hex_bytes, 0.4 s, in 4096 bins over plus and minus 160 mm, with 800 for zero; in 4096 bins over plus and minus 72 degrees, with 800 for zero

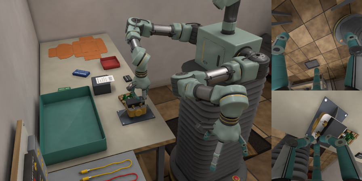R 1 763 1068, -2 100 7, -31 -7 95, 17, tips 0 -17 146, 14 8 146, -14 8 146. L 282 686 614, 0 100 0, -43 0 90, 142, tips 0 82 147, 71 -41 147, -71 -41 147. Base. Camera 903, -2 55 83, 100 4 0

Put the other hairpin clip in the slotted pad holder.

80D7E48A2800800800EEF80081C7FA7E67E97F38247EC7F27FE8047FE800800800000800800800800800800800800800800800800
